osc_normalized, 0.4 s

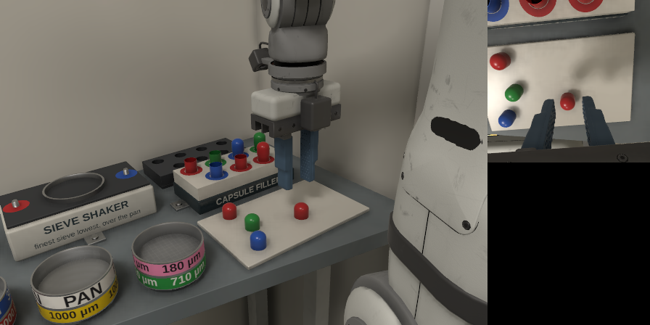R 345 -105 63, 0 0 -100, 3 -100 0, 29. Camera -38 210 305, 78 -47 -41, -54 -84 -5

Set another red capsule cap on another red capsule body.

[-0.068, 0.014, -0.089, 0.000, 0.000, 0.000, 0.48]
